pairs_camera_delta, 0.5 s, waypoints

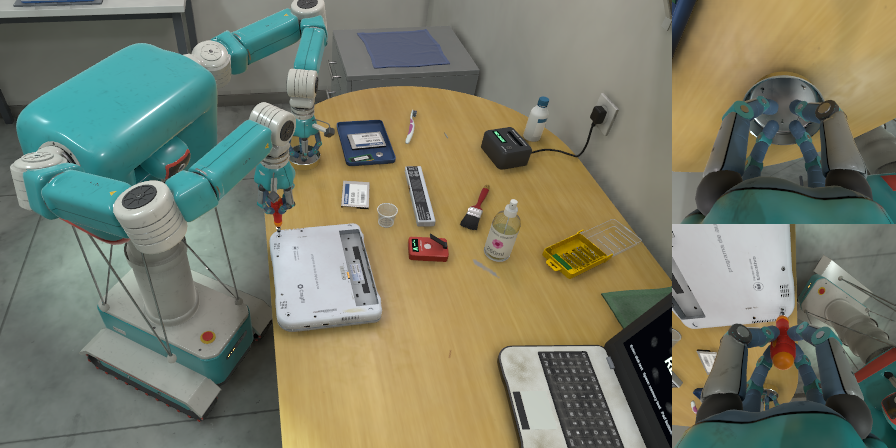R -130 -39 1183, -4 70 71, -75 -50 44, 17, tips 0 -16 122, 14 0 122, 0 14 122, -16 0 122. L -89 -194 1491, -3 72 70, 16 69 -71, 22, tips 0 18 123, 18 0 123, 0 -18 123, -18 0 123. Base. Camera 1674, 3 -72 -69

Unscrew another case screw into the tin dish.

R: position x=+1 y=-1 z=+2 rotation rx=-1.9 ry=+47.7 rz=+46.7 grip=-15 thumb thumb_x=+0 thumb_y=+30 thumb_z=-23 index index_x=-39 index_y=+7 index_z=-36 middle middle_x=+4 middle_y=-40 middle_z=-38 ring ring_x=+40 ring_y=+7 ring_z=-35 | L: position x=+0 y=+0 z=+0 grip=+1 thumb thumb_x=+0 thumb_y=+1 thumb_z=+0 index index_x=+0 index_y=+0 index_z=+0 middle middle_x=+0 middle_y=+0 middle_z=+0 ring ring_x=+0 ring_y=+0 ring_z=+0 | base forward=+0 left=+0 turn_left=+0.0
